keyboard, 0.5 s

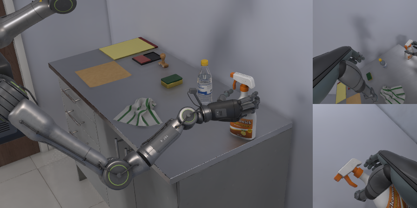R 276 798 1426, 61 0 79, 78 -12 -61, 88, tips 18 3 148, 25 108 149, 5 109 149, -15 109 145, -32 101 131. L -74 415 1617, 0 100 0, -85 0 -53, 114, tips 18 13 147, 25 -124 148, 5 -124 149, -15 -125 145, -33 -123 122. Camera 991, -3 50 87, 100 7 0

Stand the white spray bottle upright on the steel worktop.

R> x39 thumb 0 17 0 index 0 -17 0 middle 0 -17 0 ring 0 -18 0 little 0 -14 0
